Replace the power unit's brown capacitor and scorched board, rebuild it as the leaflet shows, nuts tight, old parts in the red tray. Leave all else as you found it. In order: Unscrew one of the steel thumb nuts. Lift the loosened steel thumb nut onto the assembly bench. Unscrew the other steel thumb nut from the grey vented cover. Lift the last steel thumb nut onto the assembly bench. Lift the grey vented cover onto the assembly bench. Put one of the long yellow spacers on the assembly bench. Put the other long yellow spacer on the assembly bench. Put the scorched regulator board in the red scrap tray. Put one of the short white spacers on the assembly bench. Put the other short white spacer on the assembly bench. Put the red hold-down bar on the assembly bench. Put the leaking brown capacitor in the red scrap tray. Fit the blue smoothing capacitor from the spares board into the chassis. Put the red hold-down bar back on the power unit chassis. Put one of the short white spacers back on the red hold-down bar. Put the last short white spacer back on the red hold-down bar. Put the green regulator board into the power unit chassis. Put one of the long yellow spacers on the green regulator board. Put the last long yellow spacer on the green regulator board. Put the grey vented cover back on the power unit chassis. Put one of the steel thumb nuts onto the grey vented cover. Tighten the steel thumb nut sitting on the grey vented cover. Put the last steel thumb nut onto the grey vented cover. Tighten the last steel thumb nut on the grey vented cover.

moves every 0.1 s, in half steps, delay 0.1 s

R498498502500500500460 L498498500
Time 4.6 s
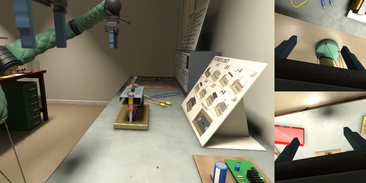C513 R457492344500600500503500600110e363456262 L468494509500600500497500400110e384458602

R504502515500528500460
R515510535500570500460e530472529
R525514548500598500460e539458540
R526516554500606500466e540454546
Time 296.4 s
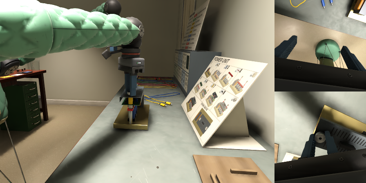C513 R495533412500600500459500591024e426486306 L468498509500600501497501400110e384458602

R498498498500608500500
R498498498500612500500e503490508
R498498498500614500500
R498498498500610498500
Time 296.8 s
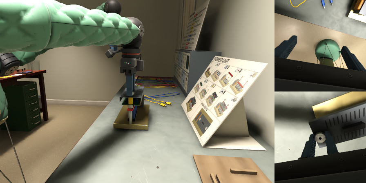C513 R495534412500600500527500596024e426483306 L468498509500600501497501400110e384458602

R498498498500612498500e502486510
R498498498500614500500
R498498498500612500500
R498498498500610500500e504486513
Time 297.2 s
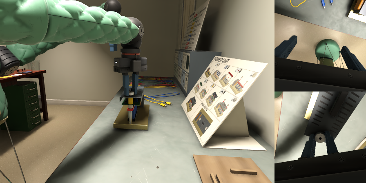C513 R495534412500600500589500545024e425479306 L468498509500600501497501400110e384458601

R498498498500610500500
R498498498500614500500
R498498498500612500500e502484512
R498498498500612500500
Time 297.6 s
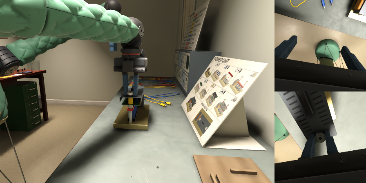C513 R495534412500600500594500466024e424475307 L468498509500600501497501400110e384458602

R498498498500610500500e502478516
R498498498500612500500
R496498497498612500500
R496498497500612500500e504480517
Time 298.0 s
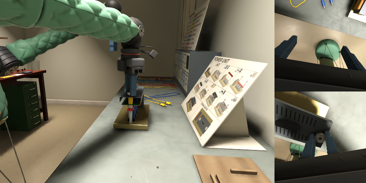C513 R495534412500600500541500409024e423470308 L468498509500600501497501400110e384458601

R496498497500614500500
R496498497500610500500
R496498497500612500500e501478520
R496498497500612500500
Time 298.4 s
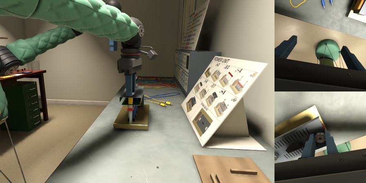C513 R495534412500600500461500408024e421464309 L468498509500600501497501400110e384458602

R498498500500612500500
R498498500500610500500e503476523
R498498500500612500500
R498498498500604500508
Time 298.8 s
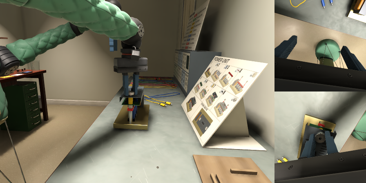C513 R495534412500600500403500476024e419455313 L468497508500600501497501400110e384458601

R498498498500568500500
hold
hold
R496496497500492500500
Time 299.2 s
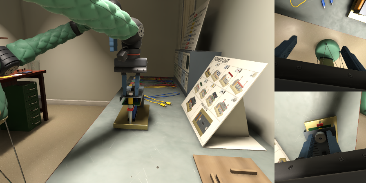C513 R495534412500600500400500506032e418453314 L468498509500600501497501400110e384458602

R496496499500454500500e513518506
R496496499500414500500
R498496498500394500500
R499498496500386500500
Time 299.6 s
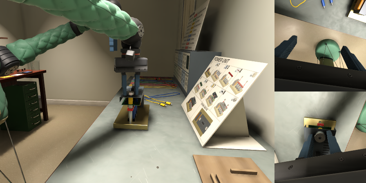C513 R495534412500600500407500464032e419455313 L468498509500600501497501400110e384458602

R498498498500388500500e518540499
R498498500500388500500
R498496500500390500500
R498498498500390500500e514536498
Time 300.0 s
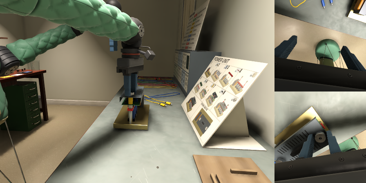C513 R495534412500600499462499407032e421463310 L468498509500600501497501400110e384458602

R498498498502388500500
R498498498502386500500
R496498497500388500500e514532502
R496496497500388500500
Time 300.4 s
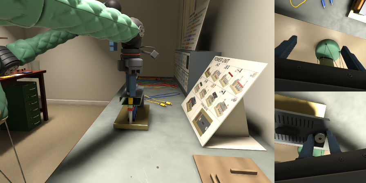C513 R495534412500600500542500409032e423469308 L468498509500600501497501400110e384458602

R498496500500386500500
R498498498500388500500e513530506
R498498500500388500500
R498498498500390500500
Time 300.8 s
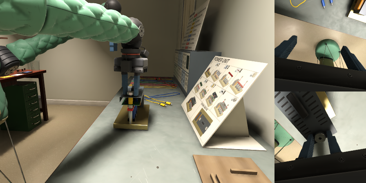C513 R495534412500600500595500468032e424474307 L468498509500600501497501400110e384458602

R498498498502388500500e512530504
R498498498502390500500
R498496500500386500500
R496498499500386500500e511528506
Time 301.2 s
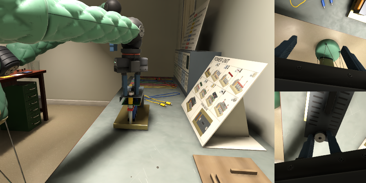C513 R495534412500600500588500548032e425479306 L468498509500600501497501400110e384458602

R496498497500390500500
R498496498500388500500
R498498498500388500500e511524508
R498498498500388500500
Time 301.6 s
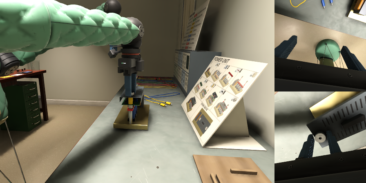C513 R495534412500600500525500597032e426483306 L468498509500600501497501400110e384458602

R498496498500388500500
R498498500500396500500e509520507
R496498499500434500500
hold
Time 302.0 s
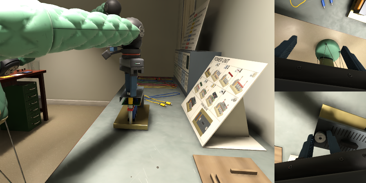C513 R495534412500600500451500587032e427487306 L468498509500600501497501400110e384458602

hold
R498498498
R498498498500500500489
hold
R498496498
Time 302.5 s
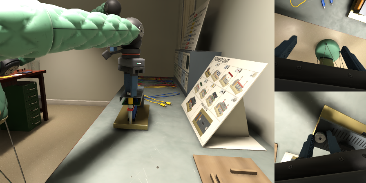C513 R495534412500600500447500585032e427487306 L468498509500600501497501400110e384458602

hold
R498496498500508500500
R498496498500546500500
R498496498500586500500
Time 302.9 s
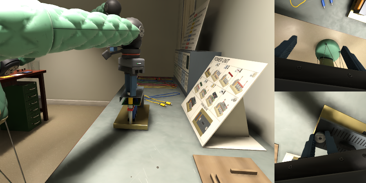C513 R495534412500600500452500588024e427487306 L468498509500600501497501400110e384458602

R498496498500608500500e502486510
R498496498500612498500
R498496498500612498500
R498496498500612500500e503490508
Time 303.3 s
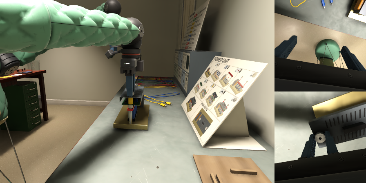C513 R495534412500600500527500596024e426483306 L468498509500600501497501400110e384458602

R498496498500612500500
R498496498500612500500
R498496498500612500500e502486510
R498496498500612500500
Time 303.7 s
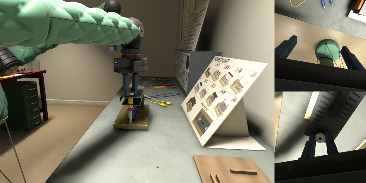C513 R495534412500600500589500546024e425480306 L468498509500600501497501400110e384458602

R498496498500610500500e502482512
R498498498498614500500
R498498498498612500500
R498498498500612500500e502484512
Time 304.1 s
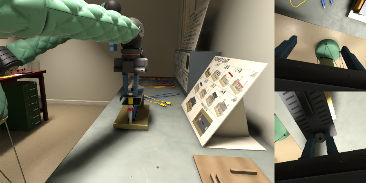C513 R495534412500600500591500458024e424474307 L468498509500600501497501400110e384458602

R498498498500614500500
R498498498500612500500
R498498498498610500500e502480516
R498498498498612500500
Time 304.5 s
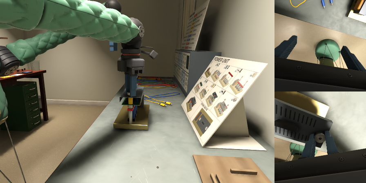C513 R495534412500600500540500409024e423471308 L468498509500600501497501400110e384458602

R498498498500614500500
R498498498500612500500e502478516
R498498498498612500500
R498498498498614500500
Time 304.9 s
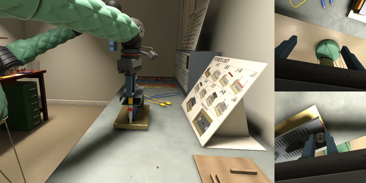C513 R495534412499600500461500408024e422465309 L468497509500600501497501400110e384458601

R498498498500614500500e501474522
R498498498500610500500
R498498498498612500500
R498498498498606500510
